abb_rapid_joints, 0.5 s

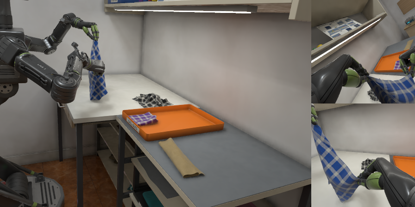R joints 56 51 -59 133 34 -56 93, 451 -44 1004, 18 68 -71, 97 -2 23, 0, tips 16 39 126, 24 49 125, 7 48 126, -10 43 56, -22 42 51. L joints 69 51 -34 118 80 -61 13, 482 116 1175, 39 -42 -82, -55 61 -57, 0, tips 16 -41 125, 23 -49 125, 7 -46 125, -10 -43 56, -22 -42 51. Torso joints 385. Base. Camera 93 -1503 1318, 43 85 -30, 90 -43 7
T_ROB_R: MoveAbsJ [55.6,50.5,-58.6,133.3,34.1,-56.3,93.3], vmax, fine, tool0;
T_ROB_R: g_MoveTo 0.0;
T_ROB_R: Set_thumb [16.4,39.5,126.1];
T_ROB_R: Set_index [23.7,48.8,125.1];
T_ROB_R: Set_middle [7.3,47.8,125.7];
T_ROB_R: Set_ring [-10.1,43.4,55.7];
T_ROB_R: Set_little [-21.8,41.8,50.7];
T_ROB_L: MoveAbsJ [69.4,51.0,-34.2,118.0,79.9,-60.8,13.4], vmax, fine, tool0;
T_ROB_L: g_MoveTo 0.0;
T_ROB_L: Set_thumb [15.7,-40.9,125.0];
T_ROB_L: Set_index [22.9,-49.2,125.3];
T_ROB_L: Set_middle [7.4,-46.4,125.0];
T_ROB_L: Set_ring [-10.0,-42.9,55.9];
T_ROB_L: Set_little [-21.7,-41.6,51.1];
Set_torso [384.6];
Set_base [0.0,0.0,0.0];

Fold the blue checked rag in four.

T_ROB_R: MoveAbsJ [66.7,50.5,-60.9,140.3,32.5,-76.4,90.6], vmax, fine, tool0;
T_ROB_R: Set_thumb [17.5,65.8,116.0];
T_ROB_R: Set_index [20.7,39.8,121.1];
T_ROB_R: Set_middle [4.7,36.9,119.2];
T_ROB_R: Set_ring [-10.2,43.7,55.5];
T_ROB_R: Set_little [-21.2,41.6,50.8];
T_ROB_L: MoveAbsJ [68.4,53.0,-37.2,132.1,56.4,-69.6,40.3], vmax, fine, tool0;
T_ROB_L: Set_thumb [17.2,-63.2,115.7];
T_ROB_L: Set_index [20.5,-40.6,121.7];
T_ROB_L: Set_middle [5.1,-36.7,120.1];
T_ROB_L: Set_ring [-9.9,-42.5,55.8];
T_ROB_L: Set_little [-21.1,-40.8,51.9];
Set_base [-0.1,0.0,0.0];
